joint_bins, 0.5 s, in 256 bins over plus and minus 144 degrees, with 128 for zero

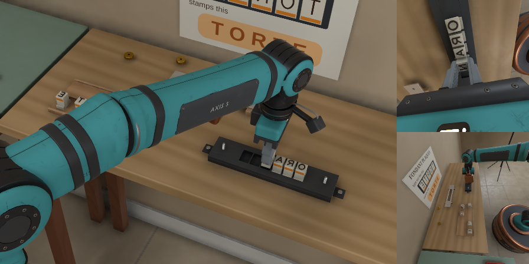R joints 30 11 92 0 77 -115, 668 -353 52, 0 0 -100, -100 9 0, 21. Camera -122 -441 897, 67 21 -71, 32 -95 2

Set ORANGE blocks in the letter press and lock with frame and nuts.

128 128 128 128 127 128 35
